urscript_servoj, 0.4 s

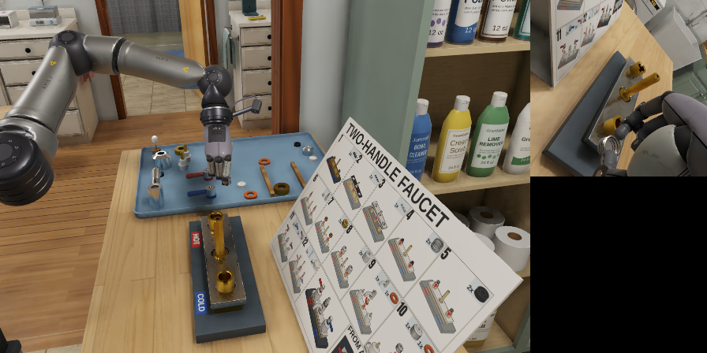R joints 119 10 -89 105 26 -71 87, 129 -517 993, 1 0 -100, -99 13 -1, 7, tips 15 24 91, 15 51 92, 5 37 54, -9 36 48. Torso joints 720. Base. Camera -623 -466 1438, 85 -15 -50, -18 -98 -1
servoj([2.0795, 0.1807, -1.5449, 1.8251, 0.4491, -1.2376, 1.5169])
rq_move(232)
set_thumb([0.015, 0.024, 0.091])
set_index([0.015, 0.051, 0.092])
set_middle([0.005, 0.037, 0.054])
set_ring([-0.009, 0.036, 0.048])
set_torso([0.720])
set_base([0.000, 0.000, 0.0000])

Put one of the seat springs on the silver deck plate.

servoj([2.1861, 0.4395, -1.8263, 1.8462, 0.3928, -1.2879, 1.4923])
rq_move(255)
set_thumb([0.015, 0.028, 0.089])
set_index([0.016, 0.048, 0.090])
set_base([0.000, 0.000, 0.0004])
